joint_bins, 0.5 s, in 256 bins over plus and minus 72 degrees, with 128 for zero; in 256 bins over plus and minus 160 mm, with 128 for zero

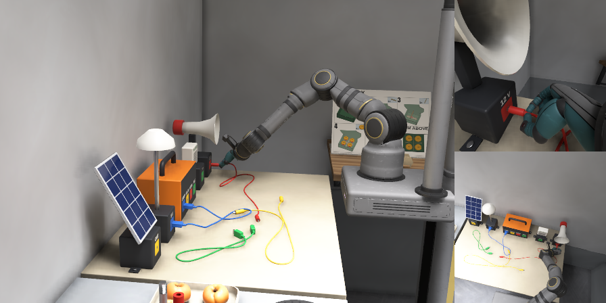R joints 46 61 45 96 54 -58 0, 609 -196 34, 70 -5 -72, -7 -100 0, 0, tips 14 31 91, 16 44 93, 5 38 53. Torso joints 528. Base. Camera 322 1693 579, 13 -96 -25, -99 -14 1

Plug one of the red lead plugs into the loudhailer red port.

125 130 128 122 130 129 125 0 128 128 128 128 128 128 128 128 128 128 128 128 128
